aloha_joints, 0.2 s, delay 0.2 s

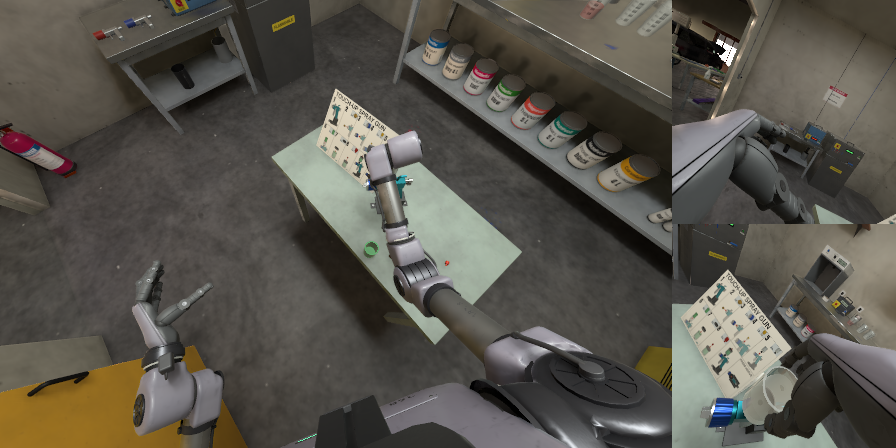R joints 26 1 88 -22 -84 36, 597 -340 330, 2 0 -100, 77 -64 2, 36, tips 14 11 124, 24 80 126, 5 43 65, -12 41 57, -28 39 52. L joints -40 23 139 -36 -25 121, 383 286 451, 78 -52 -36, -61 -77 -22, 96, tips 15 12 123, 26 -105 124, 5 -106 125, -16 -106 122, -40 -102 103. Torso joints 711. Base. Head -18 69. Camera 213 -17 958, 34 -11 -93, -31 -95 0
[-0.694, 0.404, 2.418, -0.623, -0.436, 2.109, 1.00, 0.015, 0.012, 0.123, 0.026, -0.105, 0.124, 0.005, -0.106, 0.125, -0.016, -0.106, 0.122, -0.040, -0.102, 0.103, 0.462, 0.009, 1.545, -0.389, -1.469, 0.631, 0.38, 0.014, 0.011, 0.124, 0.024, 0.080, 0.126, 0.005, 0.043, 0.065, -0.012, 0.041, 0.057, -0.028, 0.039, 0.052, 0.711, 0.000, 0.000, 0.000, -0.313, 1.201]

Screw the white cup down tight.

[-0.694, 0.407, 2.419, -0.622, -0.437, 2.110, 1.00, 0.015, 0.012, 0.123, 0.026, -0.105, 0.124, 0.005, -0.106, 0.125, -0.016, -0.106, 0.122, -0.040, -0.102, 0.103, 0.673, -0.085, 1.124, -0.744, -1.751, 1.429, 0.23, 0.016, 0.021, 0.124, 0.023, 0.070, 0.125, 0.005, 0.044, 0.064, -0.012, 0.042, 0.056, -0.027, 0.040, 0.051, 0.711, 0.000, 0.000, 0.000, -0.311, 1.200]
